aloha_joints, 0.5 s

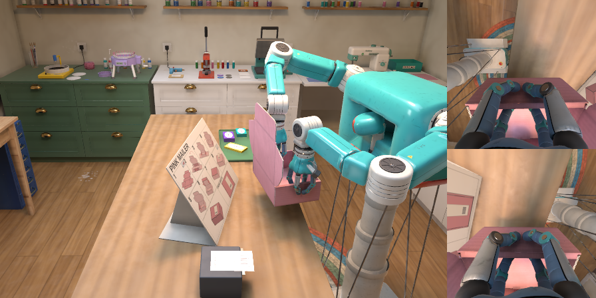R joints 102 43 -101 105 104 -66 -59, 419 -116 146, -1 -1 -100, -71 71 0, 12, tips 0 -12 123, 12 0 123, 0 14 123, -13 0 123. L joints 73 39 -63 106 -98 97 123, 417 115 147, 1 0 -100, 71 71 1, 11, tips 0 12 123, 12 0 123, 0 -13 123, -13 0 122. Torso joints 502. Base. Camera 894 1035 773, -21 -88 -43, -97 23 1
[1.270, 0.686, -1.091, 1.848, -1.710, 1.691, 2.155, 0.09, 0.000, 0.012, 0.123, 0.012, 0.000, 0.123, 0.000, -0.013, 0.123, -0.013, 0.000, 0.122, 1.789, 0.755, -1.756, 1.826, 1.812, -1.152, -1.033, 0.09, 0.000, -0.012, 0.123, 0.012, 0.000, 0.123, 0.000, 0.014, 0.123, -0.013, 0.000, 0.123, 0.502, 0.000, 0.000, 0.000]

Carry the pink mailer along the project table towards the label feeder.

[1.273, 0.676, -1.095, 1.828, -1.711, 1.691, 2.146, 0.00, 0.002, -0.002, 0.115, -0.003, 0.001, 0.115, 0.006, 0.007, 0.110, 0.007, 0.002, 0.110, 1.781, 0.758, -1.757, 1.815, 1.815, -1.152, -1.050, 0.00, -0.001, -0.002, 0.118, 0.001, 0.001, 0.117, -0.005, 0.001, 0.116, 0.004, 0.001, 0.114, 0.502, 0.017, -0.004, 0.056]
